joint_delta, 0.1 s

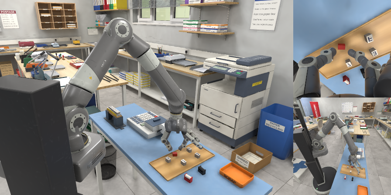R joints 16 38 -30 114 22 40 -10, 436 -330 59, 2 -3 -100, 38 -92 3, 31, tips 0 -28 176, 30 124 157, 0 26 178, -30 125 157. Torso joints 764. Base. Camera -474 -505 694, 87 32 -36, 35 -94 0

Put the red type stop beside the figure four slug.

R501502503502505493500501t500500500i500499501m500499500r500500500 B500500500
